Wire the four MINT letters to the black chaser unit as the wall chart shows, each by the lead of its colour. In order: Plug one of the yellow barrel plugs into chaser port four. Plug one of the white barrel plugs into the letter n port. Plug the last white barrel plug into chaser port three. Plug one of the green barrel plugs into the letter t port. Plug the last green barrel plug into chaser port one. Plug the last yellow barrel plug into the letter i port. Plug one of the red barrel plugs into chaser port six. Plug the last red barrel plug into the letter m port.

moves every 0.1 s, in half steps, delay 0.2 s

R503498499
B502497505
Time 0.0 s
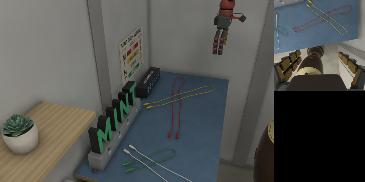C532 R601626543500600499549500587132e672542467

B507489518
B513480535
B520471549
B524465560
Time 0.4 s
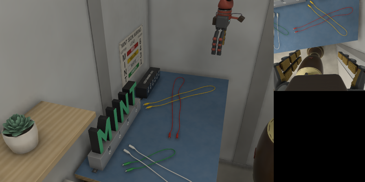C532 R598626542500600500546500589132e671542469

B527462566
R503496497 B527462566
B525464560
B520470550
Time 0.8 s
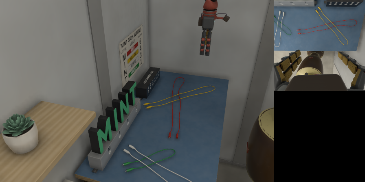C532 R580626545500600499529501596132e666542483

B514479537
B508489520
hold
hold
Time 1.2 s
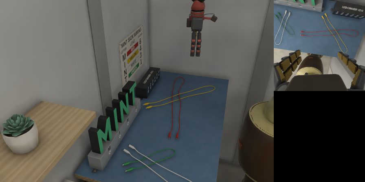C532 R567626543501600499515501599132e661542495

hold
hold
hold
hold
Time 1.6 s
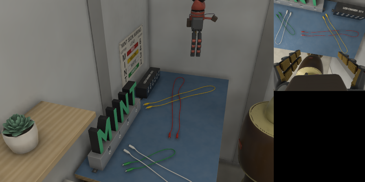C532 R568626542500600500515500599132e660542496

hold
hold
R494514504500498500460
R482536512499494502460
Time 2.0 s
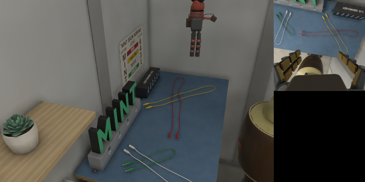C532 R567626542500600499515501599132e660542496

R469558520499490502460
R462574526501486503500
R456586530503484503500
R454590531502482505460
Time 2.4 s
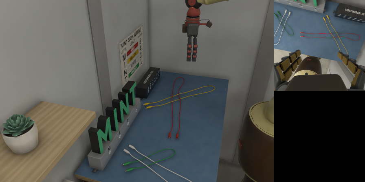C532 R562636545500600499510501600130e655543499

R452590531500480506460
R452590531500480506460
R449590532502480507460
R447590533502480507460
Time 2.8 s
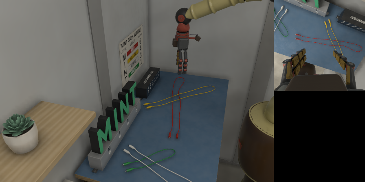C532 R551656552498600499496501600098e641548506

R447588533502480507460
R447588533500478506461
R445586532500478504500
R443586532502480505500
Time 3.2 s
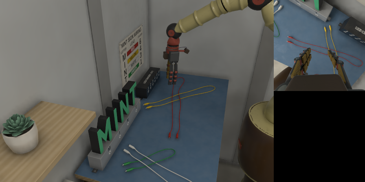C532 R539676559495600498480501598061e626556515

R438584532502480507500
R438580532500482506500
R440574533500484506500
R442566529500486504500
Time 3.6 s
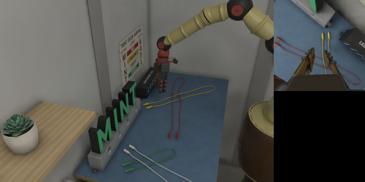C532 R525696567493600496465501594036e611569524

R449552526500490504500
R458540520
R471528514503498503500
R479518509
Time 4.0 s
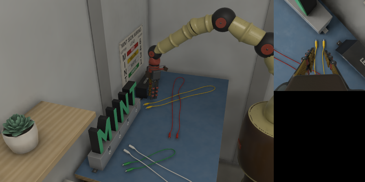C532 R513710573492600495457501590036e598583532

R484508507
R490504505
R495502502
R498498499
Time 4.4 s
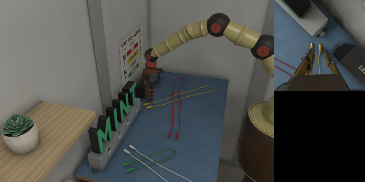C532 R508715576491599495457500590036e594590534

hold
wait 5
R503494497
hold
R503494497
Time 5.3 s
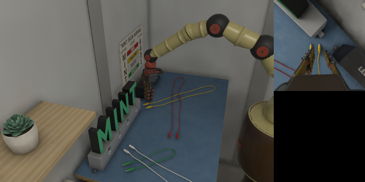C532 R508715576491599496457500590036e593591534

hold
hold
R503514499500502500487
R503532499500504500500
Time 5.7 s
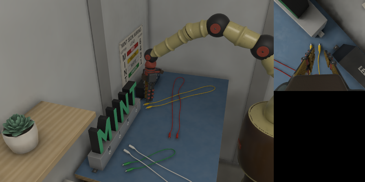C532 R508715576491599496457500590036e593590534

R503538499
R503530499499502502500
R503520497499502502500
R503512497
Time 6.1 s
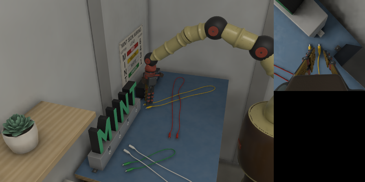C532 R508722576491599496458500591029e592594535

R503504497
R503500497
R503498499
R503498499500500500477
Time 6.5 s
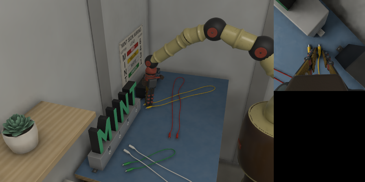C532 R508725576490599495459500591023e591595536

hold
hold
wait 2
R501498498
hold
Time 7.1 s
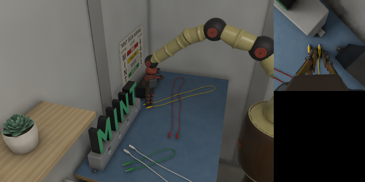C532 R508725576490599495459501591017e591596536

hold
hold
hold
hold
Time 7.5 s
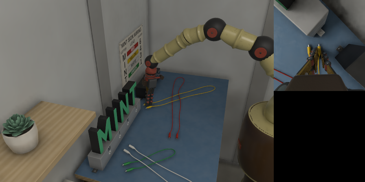C532 R508725576490599495459500591011e591596536

hold
R513480501500502500500
R524464505500506500500
R540444513500514500500
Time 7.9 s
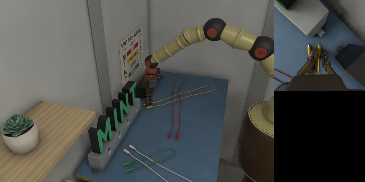C532 R508725576490599495459500591010e591596536

R552434522500520500500
R560432538500526500500
R565440553501530498500
R567454566499532497500
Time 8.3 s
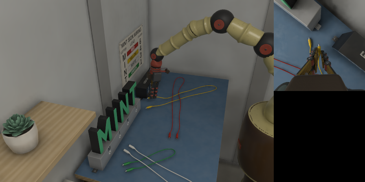C532 R517713580489599497470500596010e598586535

R566470575499532497500
R561484581501534498500
R557492586503534499500
R554502589503532499500
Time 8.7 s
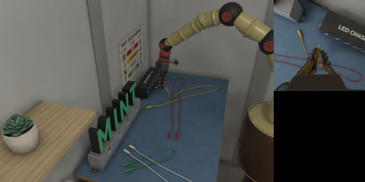C532 R532705596489599499494501600010e608580540

R550512588501532498500
R537526583503530499500
R523540575502528501500
R504544562502522501500
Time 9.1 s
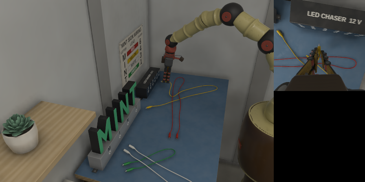C532 R542707616490600501519501598010e612582549

R489536545502516501500
R476518529503512499500
R468502516
R472494506502502501500
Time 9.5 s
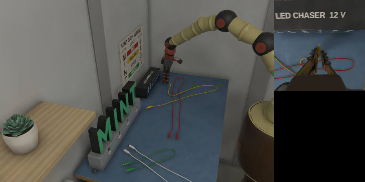C532 R542716628491600502534501594010e610593558

R481496504
R488496504
R493496502
hold
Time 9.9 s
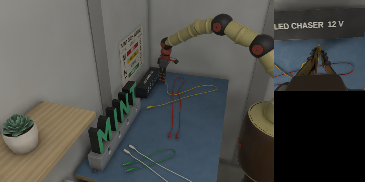C532 R536716631491600503536500593010e607598559

R499496497
hold
hold
hold
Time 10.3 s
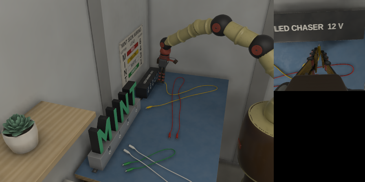C532 R535716631491600503536500593010e606599560

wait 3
R499496497
R496496500502500501500
R494496500
R492494499501500503500
R494494500
R496496500
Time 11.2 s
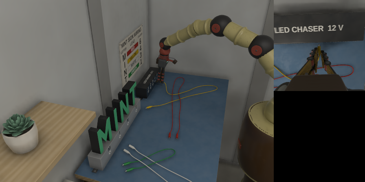C532 R534717631491599504536500593010e605599560

R496498500
R494496500
R490494503
R488494504501500503500
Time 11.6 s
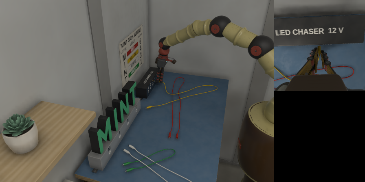C532 R533717632490599504536500593010e605600560

R485494505
R483494506502500505500
R483494506
R485494505
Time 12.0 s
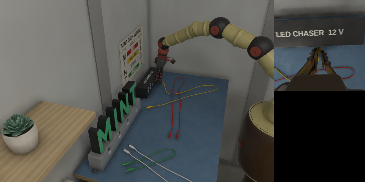C532 R531717632490599503536500593010e604602561

R488494504
hold
R493494502
R497494501503500503500
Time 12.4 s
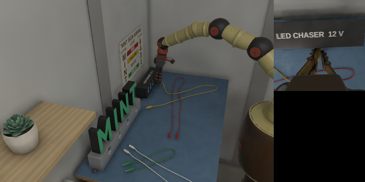C532 R530717633490599503536500593010e603604561

R501494498502500501500
R503494497
R503496497500500500500
hold
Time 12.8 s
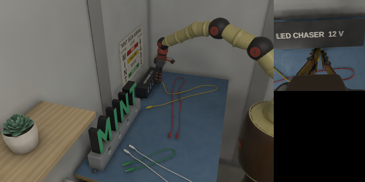C532 R530717633490599504536500593010e603603561

hold
R503496497500500500515
hold
hold
hold
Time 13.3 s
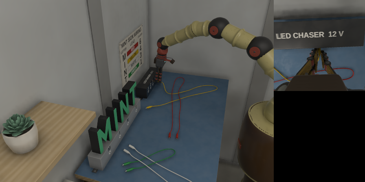C532 R530717633490599504536500593010e604602561

hold
hold
hold
hold
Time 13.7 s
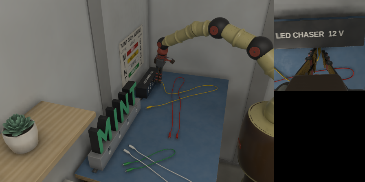C532 R531717633490599504536500593022e604602561

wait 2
R508478490
R513460477
R514446452502502501500
R514450426500504500510
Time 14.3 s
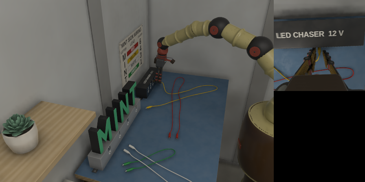C532 R531716632490599504536500593025e604601560

R507460404500504500500
R500474393500506500500
R491484389498506499500
R482488390498506499500
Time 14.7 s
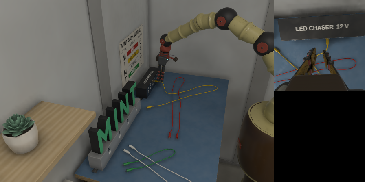C532 R533706618490599505538499593026e608587550

R476492390498508499500
R471492390498508499500
R469494392498508499500
R466494393498508499500
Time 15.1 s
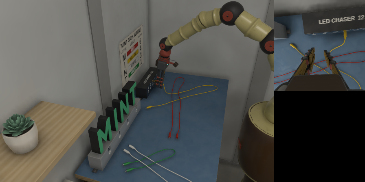C532 R530704594490599506543499590035e608578537

R466496393498508499500
R463496396499508502500
R464498394499508502500
R462496393498508499500
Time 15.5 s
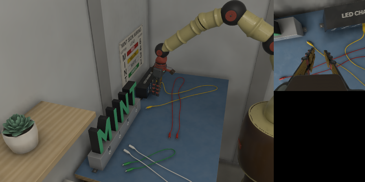C532 R522703571491599506548499587035e605574525

R461496395498508499500
R460498397497506501500
R460498397499506502500
R459498396499508502500
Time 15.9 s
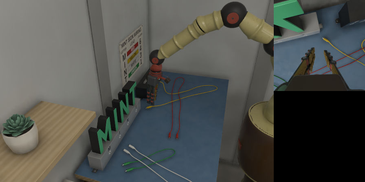C532 R513704548492599507554499584035e601574514

R460502397497508501500
R460504399497508501500
R460504399497508501500
R462506398499506502500
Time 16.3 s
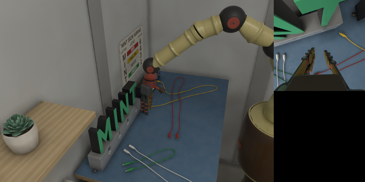C532 R504704525492599507559499581035e596576504

R464510398500506500500
R463512400498506499500
R464516409497504501500
R471518420499504502500
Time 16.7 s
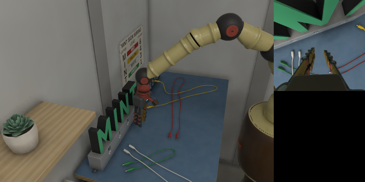C532 R495706502492599508563499578035e590581493

R480518436
R485514451
R488512465
R494510476497500501500
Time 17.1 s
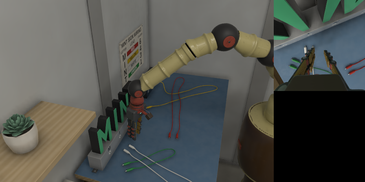C532 R488711484493599508565498576035e584588484

R498506484
R499504491
hold
R503498499
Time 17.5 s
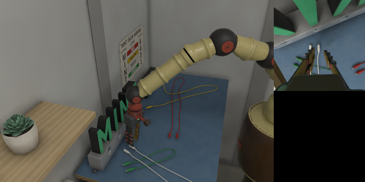C532 R486714478493599508565499576035e582591481

R502496501
hold
hold
hold
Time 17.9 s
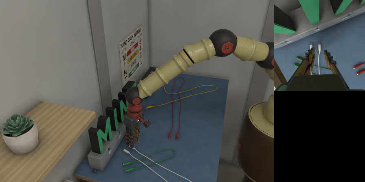C532 R486715477492599507565499576035e582591480

hold
hold
R505496504
hold
R503496503
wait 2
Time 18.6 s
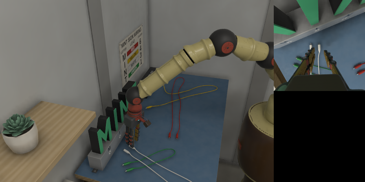C532 R486715477492599507565499576035e582591481

R502512501499500502487
R502526501
R501534503
R499530502
R502526501
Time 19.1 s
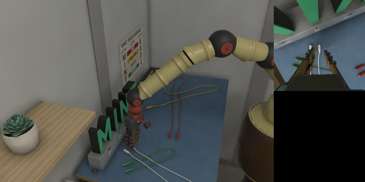C532 R486718477492599507565500576035e581593481

R504518501
R504508501
R504504501
hold
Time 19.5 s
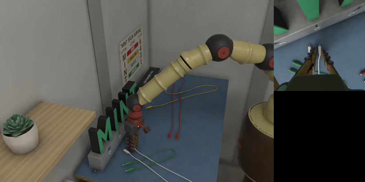C532 R485724477492599507565500576022e579596481

R502500501500500500478
hold
hold
hold
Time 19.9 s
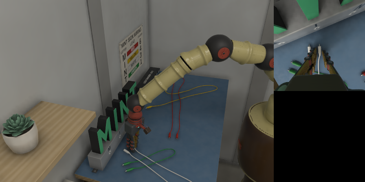C532 R485725477492599507565500576022e579597481

hold
hold
hold
hold
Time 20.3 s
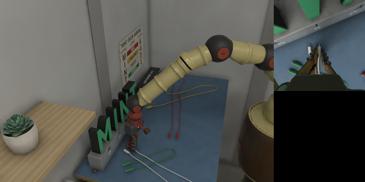C532 R485725477492599507565500576011e579597480

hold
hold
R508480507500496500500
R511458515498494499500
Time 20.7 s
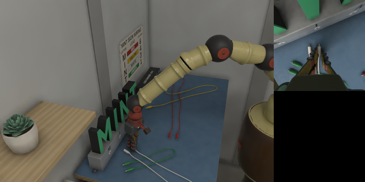C532 R485725477491599507565500576010e579597480

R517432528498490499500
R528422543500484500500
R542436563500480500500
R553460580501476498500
